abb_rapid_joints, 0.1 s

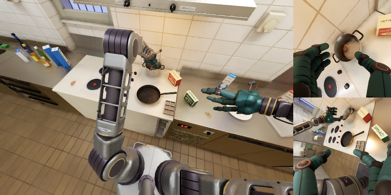R joints 83 -1 47 124 50 66 22, 527 -259 1328, 41 77 -49, 24 -61 -75, 89, tips 0 -60 232, 37 164 207, 0 57 234, -37 164 206. L joints -19 45 -27 89 -12 3 53, 995 217 1154, 71 1 -70, -51 -67 -53, 99, tips 0 65 232, 37 -63 235, 0 -62 235, -37 -63 235. Torso joints 189. Camera 45 17 1880, 54 15 -83, 27 -96 0
T_ROB_R: MoveAbsJ [83.2,-1.4,47.2,124.3,50.0,66.3,21.6], vmax, fine, tool0;
T_ROB_R: g_MoveTo 88.7;
T_ROB_R: Set_thumb [0.0,-59.8,231.6];
T_ROB_R: Set_index [36.8,163.8,206.6];
T_ROB_R: Set_middle [0.0,57.2,234.4];
T_ROB_R: Set_ring [-36.8,164.1,206.4];
T_ROB_L: MoveAbsJ [-18.7,44.8,-27.1,89.1,-12.2,3.3,52.8], vmax, fine, tool0;
T_ROB_L: g_MoveTo 99.3;
T_ROB_L: Set_thumb [0.0,65.2,232.1];
T_ROB_L: Set_index [36.8,-62.6,234.8];
T_ROB_L: Set_middle [0.0,-62.4,234.8];
T_ROB_L: Set_ring [-36.8,-62.6,234.8];
Set_torso [189.4];

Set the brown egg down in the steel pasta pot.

T_ROB_R: MoveAbsJ [83.2,-1.6,47.1,124.4,50.1,66.2,21.6], vmax, fine, tool0;
T_ROB_R: g_MoveTo 89.4;
T_ROB_R: Set_thumb [0.0,-60.3,231.6];
T_ROB_R: Set_index [36.9,164.0,207.2];
T_ROB_R: Set_middle [0.0,57.5,234.4];
T_ROB_R: Set_ring [-36.9,163.5,207.0];
T_ROB_L: MoveAbsJ [-19.1,44.4,-27.5,89.4,-11.9,4.0,53.0], vmax, fine, tool0;
T_ROB_L: g_MoveTo 99.7;
T_ROB_L: Set_thumb [0.0,65.4,232.3];
T_ROB_L: Set_index [36.9,-63.1,234.8];
T_ROB_L: Set_middle [0.0,-63.1,234.8];
T_ROB_L: Set_ring [-36.9,-63.0,234.9];
